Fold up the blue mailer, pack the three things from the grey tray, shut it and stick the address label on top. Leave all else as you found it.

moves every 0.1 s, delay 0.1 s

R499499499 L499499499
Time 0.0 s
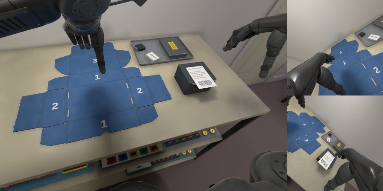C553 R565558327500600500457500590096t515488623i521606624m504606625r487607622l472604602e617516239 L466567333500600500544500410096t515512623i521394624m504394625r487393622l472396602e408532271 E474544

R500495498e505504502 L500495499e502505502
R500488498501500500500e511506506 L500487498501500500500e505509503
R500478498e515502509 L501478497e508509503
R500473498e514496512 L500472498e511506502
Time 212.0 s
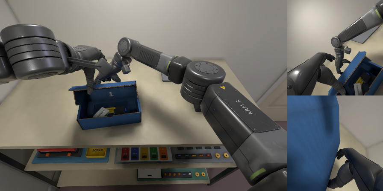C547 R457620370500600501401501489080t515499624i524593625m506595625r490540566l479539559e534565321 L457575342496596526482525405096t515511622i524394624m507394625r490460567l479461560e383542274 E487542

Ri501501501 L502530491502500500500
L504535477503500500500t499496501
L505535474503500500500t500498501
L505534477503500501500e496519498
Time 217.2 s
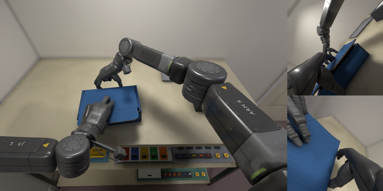C547 R457620371500600501400500490080t515499624i524594625m506594625r490540566l479539560e535566322 L461614328492587549480546414096t515513623i524394624m506393626r490460565l479461560e382573273 E487542

L501481496478500496500
L502483489486500498500i500501501
L504489485
Ri500499500 L503495485503501501500i500502501
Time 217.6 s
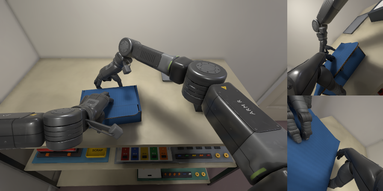C547 R457620370500600500400500490080t515499624i524595626m506594625r490540566l479539560e535566321 L461608324495597526481524405096t515512623i524393624m506393626r490460566l479461560e381561273 E487542

L502499490506500501500
L501500495t500501500
L501500498501500500500
hold
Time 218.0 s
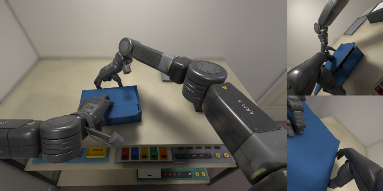C547 R457620371500600500400500490080t515499624i524594625m506594625r490540566l479539560e535566321 L462608321495595531481529406096t515512623i524394624m506393626r490460566l479461560e381562274 E487542

hold
hold
Ri500499500
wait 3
L500498503487500498500
L499497506473499496500i500502501
L499495508465499494500
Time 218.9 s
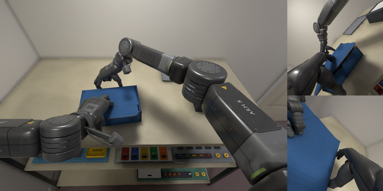C547 R457620371500600500401500490080t515499624i524594625m506594625r490540566l479539560e535566321 L461608322496598520481519404096t515513623i524394624m506393626r490460566l479461560e381559274 E487542

Ri500501500 L500497508466500494500e507483507
L500497511476500495500
L499498515489500498500i500498499
L498502517499500500500
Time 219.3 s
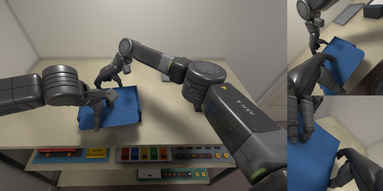C547 R457620371500600500401500490080t515499624i523594625m506594625r490540566l479539560e535566321 L461607324503598483482484403096t515513623i524397625m506394626r490460566l479461560e383555276 E487542

L498503516504500501500m500499499
Ri501499500 L499503510
hold
hold
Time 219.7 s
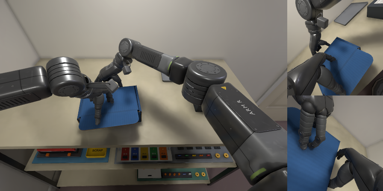C547 R457620371500600500401500490080t515499624i523595625m506594625r490540566l479539560e535566321 L460608330503599484482484403096t515513623i524399626m507394625r490460566l479461560e384555277 E487542

Lm499498500
hold
L500502498506500501500
L500506496516500503500
L501509492526500505500m500499501
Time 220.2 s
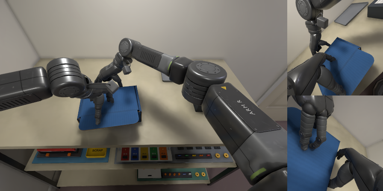C547 R457620371500600500401500490080t515499624i524594625m506594625r490540566l479539560e535566321 L460609331502599490482490402096t515513623i524399626m506393625r490460566l479461560e383557276 E487542

L502509489533501506500
L503509487535501506500t500499500m501501500e496527493
L503510488532500505500e500531495
L503511491528500504500e503531497
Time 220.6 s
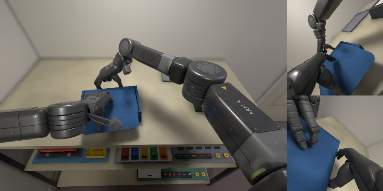C547 R457620371500600501401500490080t515499624i524594625m506594625r490540566l479539560e535566321 L460612328494594533480531407096t514511623i524399626m506393625r490460566l479461560e381566273 E487542

L502511493522500503500
L502510495517500503500t502502500
Ri499500500 L501507498511500502500
L500503501502500501500t503501500
